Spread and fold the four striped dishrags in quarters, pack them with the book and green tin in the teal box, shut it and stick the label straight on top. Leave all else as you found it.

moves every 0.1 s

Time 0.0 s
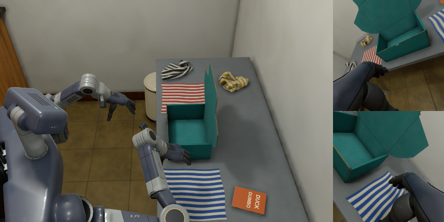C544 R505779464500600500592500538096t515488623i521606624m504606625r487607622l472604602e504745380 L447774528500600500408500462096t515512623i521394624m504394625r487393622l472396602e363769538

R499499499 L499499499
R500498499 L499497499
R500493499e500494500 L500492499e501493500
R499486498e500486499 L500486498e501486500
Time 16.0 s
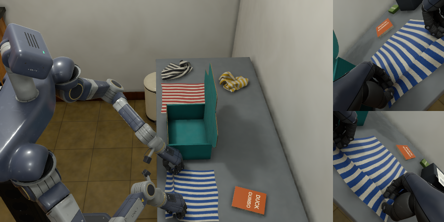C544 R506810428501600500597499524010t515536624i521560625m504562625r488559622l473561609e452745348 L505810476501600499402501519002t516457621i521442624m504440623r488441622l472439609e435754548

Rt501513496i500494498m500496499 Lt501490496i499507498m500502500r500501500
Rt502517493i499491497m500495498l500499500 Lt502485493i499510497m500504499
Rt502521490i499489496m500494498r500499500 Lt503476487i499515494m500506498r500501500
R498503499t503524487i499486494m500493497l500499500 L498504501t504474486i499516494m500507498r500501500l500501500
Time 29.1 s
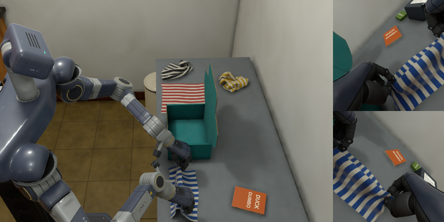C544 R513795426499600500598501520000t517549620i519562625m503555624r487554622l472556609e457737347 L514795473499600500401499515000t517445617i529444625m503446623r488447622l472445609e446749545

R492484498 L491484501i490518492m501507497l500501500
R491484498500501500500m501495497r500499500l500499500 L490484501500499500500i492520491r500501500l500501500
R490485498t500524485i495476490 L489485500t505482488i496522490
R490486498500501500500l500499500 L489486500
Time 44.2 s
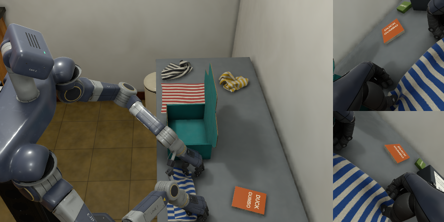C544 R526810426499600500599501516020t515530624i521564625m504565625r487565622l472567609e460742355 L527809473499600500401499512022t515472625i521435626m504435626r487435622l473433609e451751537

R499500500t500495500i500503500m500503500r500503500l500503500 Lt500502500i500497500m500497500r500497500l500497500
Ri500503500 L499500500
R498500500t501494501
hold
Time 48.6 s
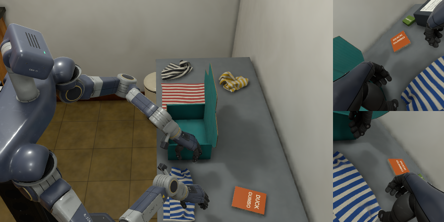C544 R523793427500600499591500541043t515518625i521576625m504576625r487577622l472578609e460731347 L520783475499600500401499512043t515482624i522424625m504424625r487424622l473421609e452742545

R494495503500485500500 L486480506
R493497504500485500500r500499500 L487483508l500501500
R494497505500485500500 L488485508500501500500
R494498506501485500500t500501500i500499500m500499500 L488486510t500499500r500501500
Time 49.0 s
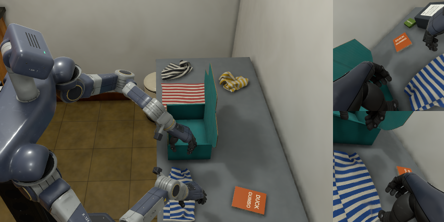C544 R521792428500600499579500561043t515518625i521576625m504576625r487576622l472578609e460727345 L514775478499600500401499512043t515482624i522424625m504424625r487424622l473422609e449740548

R494498507501485500500 L488487512500501500500
R494498508500485500500l501499500e505493503 L488488513t501497500i499501500
R493498509500485500500e506495505 L488489514500501500500t501492499i499503500m501502500
R494499510500485500500m500499500r500499500l500499500e506498506 L489490515500502500500t500498500i500501500m501500500l500501500
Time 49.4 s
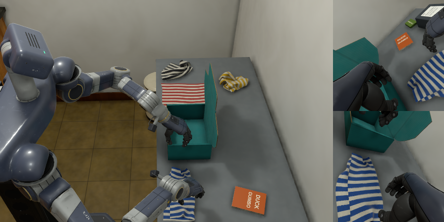C544 R518791432500600500563500578042t515518625i521575625m504575625r487576622l473578609e462725346 L509769484500600500401500513039t515479624i521425625m504425625r487424622l473422609e444739553

R494498511500484500500 L489491515t500502500m500501500
R494498511500484500500t500501500i500499500 L489492514r500501500e487495511
R493499511500484500500 L490493513500501500500
R493500511500485500500t500504499i500499500m500499500r500499500l500499500 L490495513t500498500l500501500
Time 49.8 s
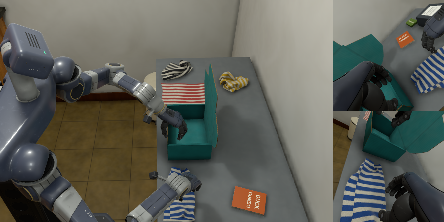C544 R516791437500600500542500591041t515519625i521574625m504574625r487575622l472577609e464726349 L505766490500600500401500515040t515481624i521426625m504425625r487425622l472423609e438737558

R493501511500485500500t500501500 L490496511t500492499i500503500m500501500
R493503512500485500500t500503500i500499500r500499500l500499500 L491497510t500498500i500501500m500500501r500501500l500501500
R494505513500485500500t499500500m500499500r500499500 L492497510t501491499i500505500m500503500l500501500
R494505514500486500500t500503500i500499500r500499500l500499500 L493498509t500501500i500500501m501500500r500502500l500501500
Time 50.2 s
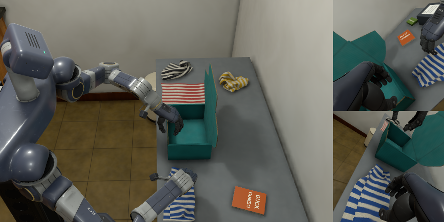C544 R514792443500600500520500598037t515521625i521573625m504573625r487574622l472576609e466730354 L502765495500600500401500515033t515475624i521428625m504426625r487426622l472424609e432737561

R494506513500488500500t499500500 L493498508t500504501m500501500l500501500
R495506511500490500500i500499500m500499500r500499500e507503514 L494499506t499506501i500499500l500501500
R496505509500491500500t500499500 L495499505m500501500
R497504507500493499500 L496499503t500501500
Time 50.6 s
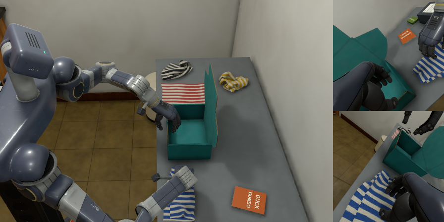C544 R512795448500600500503500600036t515522625i521572625m504572625r487573622l472575609e469732360 L499764499500600500401500516036t515478624i521428625m504427625r487427622l472425609e428738563

R497503505500495500500 L497499503
R498501503500497500500
hold
hold
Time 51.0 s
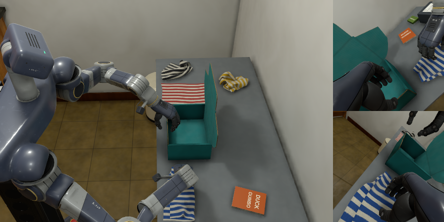C544 R511796450500600500498500600036t515521625i521572625m504572625r487573622l472575609e470732362 L499764500500600500401500516036t515479624i521428625m504428625r487427622l472425609e427738563

hold
hold
R499502499
R499505500
R499508500
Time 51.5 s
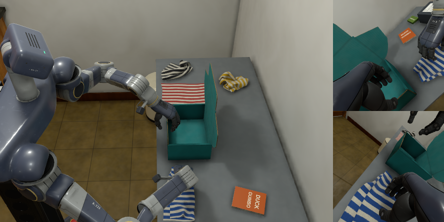C544 R511797450500600500498500600036t515521625i521572625m504572625r487573622l472575609e470733363 L499764500500600500401500516036t515479624i521428625m504428625r487427622l472425609e427738563

R499510500
R499512499
R499512499
R499511499
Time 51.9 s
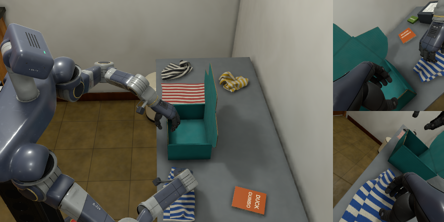C544 R511803450500600500498500600036t515521625i521572625m504572625r487573622l472575609e469736364 L499764500500600500401500516036t515479624i521428625m504428625r487427622l472425609e427738563

R499511499e500504504
R499511500e500504504
R499511500e499505504
R499509500501499500500
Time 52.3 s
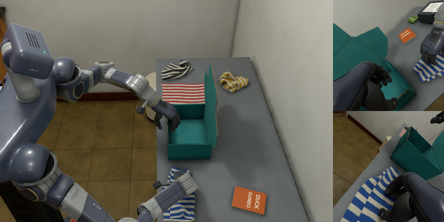C544 R511808450500600500498500600036t515521625i521572625m504572625r487573622l472575609e468738365 L499764500500600500401500516036t515479624i521428625m504428625r487427622l472425609e427738563

R499506500
R499502499500500500500
hold
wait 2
R499500500
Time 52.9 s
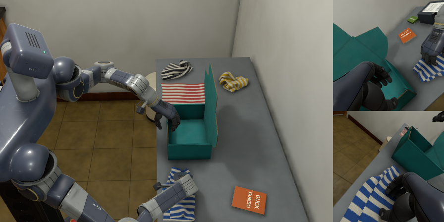C544 R511809450500600500497500600036t515521625i521572625m504572625r487573622l472575609e468739366 L499764500500600500401500516036t515479624i521428625m504428625r487427622l472425609e427738563

R499501500
R499502499
R499501499
R499501499
R499502499
Rt500505499i500498500m500499500r500494500l500494500
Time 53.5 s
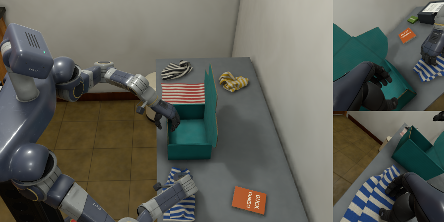C544 R511810450500600500497500600035t515522624i521572625m504572625r487573622l472575609e468740366 L499764500500600500401500516036t515479624i521428625m504428625r487427622l472425609e427738563

Rt501518496i500491498m500496499
Rt503529491i500485497m500492498
R499502500t503528490i500485496m500491498r500498500l501497500
Rt501513495i500491498r500497500l501496500
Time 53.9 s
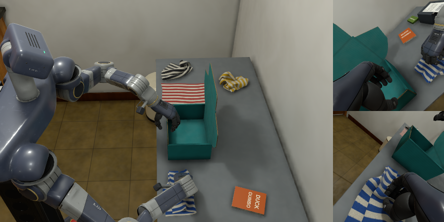C544 R512810450500600500497500600002t517546618i521560623m504565623r487567622l472569609e468740366 L499764500500600500401500516036t515479624i521428625m504428625r487427622l472425609e427738563

R498501499t499499502i500497500r500495500l500495500
R498502499t499495503i500499501m500499501r500495500l500495500
Rt499493503i500500501m500500501r500496500l500496500
Rt499494503r500497500l500497500
